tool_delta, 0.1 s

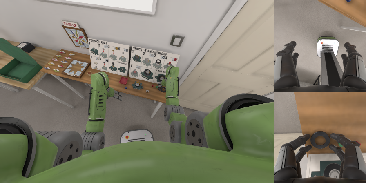R 258 774 439, 0 100 0, -96 0 28, 53, tips 18 -35 147, 18 35 146, -18 34 146, -18 -34 146. L -203 661 288, 0 100 0, 99 0 10, 126, tips 18 74 147, 18 -74 147, -18 -74 147, -18 74 147. Camera 1644, 0 88 47, 100 0 0

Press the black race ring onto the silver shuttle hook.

R500500500500500500483t500510500i500490500m500490500r500510500 L500500500500500500500
